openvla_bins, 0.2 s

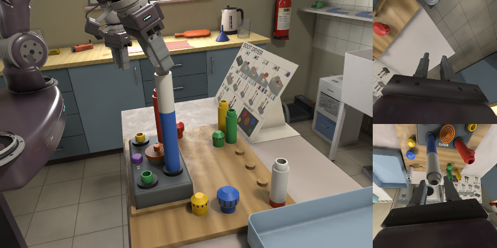R -56 -138 627, 38 71 60, -52 -37 77, 43. L -243 -220 1080, 6 88 46, -79 -24 56, 30. Base. Camera 538, -7 -89 -46

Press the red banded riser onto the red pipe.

136 115 121 128 130 129 116 128 128 128 128 128 128 82 128 128 128
